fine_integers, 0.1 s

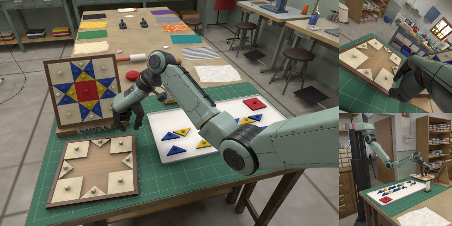R 726 40 78, 1 0 -100, 61 79 1, 12, tips 19 34 148, 21 78 150, 8 52 89, -14 48 80. Base. Camera 245 339 583, 53 -57 -63, -73 -69 0
72567,3978,7813,10158,29635,87,1236,1919,3377,14837,2050,7815,15046,823,5231,8945,-1378,4813,7999,0,0,0

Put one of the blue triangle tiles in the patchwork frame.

69407,-305,7702,10581,29599,-15,1258,1934,3348,14820,2038,7794,15044,819,5237,8962,-1377,4812,8010,-3,1,1
